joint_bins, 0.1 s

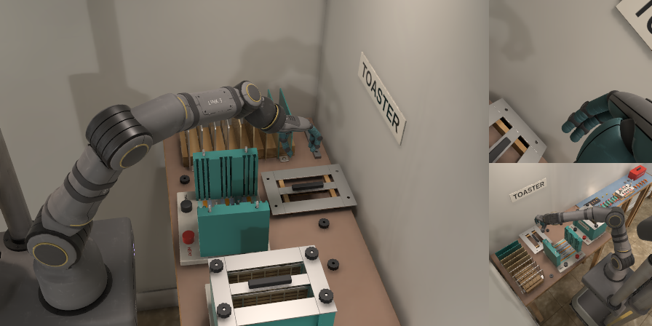R joints 15 28 51 94 -69 38 68, 580 197 178, 19 1 -98, 98 5 19, 38, tips 12 14 104, 18 65 106, 3 65 106. Torso joints 531. Base. Camera 275 -780 1009, 13 75 -65, 99 -17 0

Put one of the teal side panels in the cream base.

128 128 128 128 128 128 128 121 128 128 128 128 128 128 128 128 128 128 128 128 128
